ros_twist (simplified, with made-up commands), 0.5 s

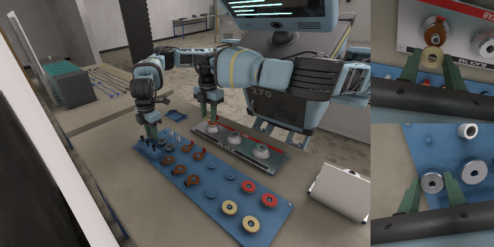R 582 -272 903, 0 -1 -100, 2 100 -1, 38. L 400 -120 966, 0 1 -100, 1 100 1, 36. Base. Camera 882 293 1347, -55 -64 -54, -72 69 -7

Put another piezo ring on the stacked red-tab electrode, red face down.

right_twist: {linear: {x: 0.000, y: 0.000, z: 0.000}, angular: {x: 0.00, y: 0.00, z: 0.00}}
right_gripper: {position: 0.029}
left_twist: {linear: {x: -0.014, y: -0.002, z: -0.002}, angular: {x: 0.00, y: 0.00, z: 0.00}}
left_gripper: {position: 0.031}
cmd_vel: {linear: {x: 0.000, y: 0.000}, angular: {z: 0.000}}
